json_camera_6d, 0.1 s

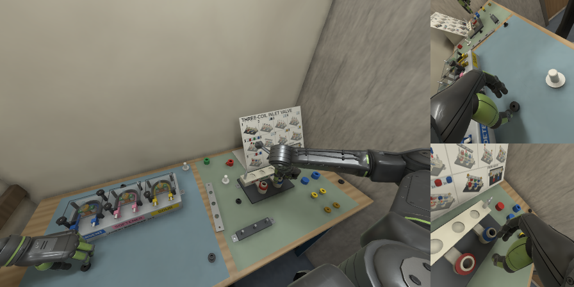R 286 154 635, -1 80 61, 83 -34 45, 33, tips 14 23 124, 24 70 125, 7 71 126, -10 40 66, -21 39 60. L -421 361 436, 1 79 61, -93 23 -29, 32, tips 16 -23 124, 24 -71 126, 7 -70 125, -10 -40 66, -21 -39 60. Base. Camera 1454, 0 -79 -61
{"right": {"position": [0.286, 0.154, 0.635], "rotation": [-0.561, -0.504, 0.657, 0.828, -0.336, 0.450], "gripper": 0.033, "thumb": [0.014, 0.023, 0.124], "index": [0.024, 0.070, 0.125], "middle": [0.007, 0.071, 0.126], "ring": [-0.010, 0.040, 0.066], "little": [-0.021, 0.039, 0.060]}, "left": {"position": [-0.421, 0.361, 0.436], "rotation": [0.368, 0.568, -0.736, -0.930, 0.230, -0.288], "gripper": 0.032, "thumb": [0.016, -0.023, 0.124], "index": [0.024, -0.071, 0.126], "middle": [0.007, -0.070, 0.125], "ring": [-0.010, -0.040, 0.066], "little": [-0.021, -0.039, 0.060]}, "base": [0.000, 0.000, 0.000]}

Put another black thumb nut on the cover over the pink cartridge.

{"right": {"position": [0.352, 0.153, 0.646], "rotation": [-0.449, -0.540, 0.712, 0.894, -0.273, 0.356], "gripper": 0.033, "thumb": [0.014, 0.022, 0.125], "index": [0.023, 0.070, 0.125], "middle": [0.008, 0.072, 0.126], "ring": [-0.010, 0.040, 0.065], "little": [-0.022, 0.039, 0.059]}, "left": {"position": [-0.421, 0.361, 0.436], "rotation": [0.368, 0.568, -0.736, -0.930, 0.229, -0.288], "gripper": 0.033, "thumb": [0.016, -0.023, 0.124], "index": [0.024, -0.071, 0.126], "middle": [0.007, -0.070, 0.125], "ring": [-0.010, -0.040, 0.066], "little": [-0.021, -0.039, 0.060]}, "base": [0.000, 0.000, 0.000]}
